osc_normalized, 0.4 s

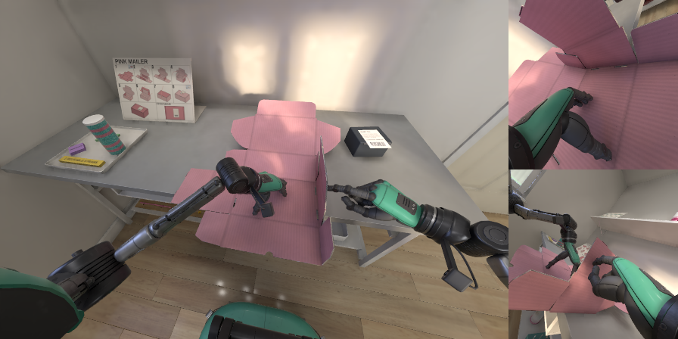R 419 -162 881, 33 62 -71, 33 63 70, 0, tips 33 78 94, 30 111 120, 5 40 64, -9 37 59, -22 38 54. L 449 29 796, 2 0 -100, -72 70 -1, 96, tips 15 12 123, 21 -106 124, 4 -106 125, -13 -107 122, -28 -104 102. Base. Head 10 38. Camera 151 14 1265, 67 14 -73, 17 -98 -3

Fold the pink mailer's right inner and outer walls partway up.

[-0.195, -0.435, -0.222, 0.295, -0.180, -0.177, 1.00, 0.000, 0.000, 0.000, -0.007, -0.009, 0.006, 0.000, 0.000, 0.000, 0.000, 0.000, 0.000, 0.000, 0.000, 0.000, 0.002, 0.007, 0.051, 0.000, 0.000, 0.000, -1.00, 0.000, 0.000, 0.000, 0.000, 0.000, 0.000, 0.000, 0.000, 0.000, 0.000, 0.000, 0.000, 0.000, 0.000, 0.000, 0.000, 0.000, 0.000, 0.000, 0.000]
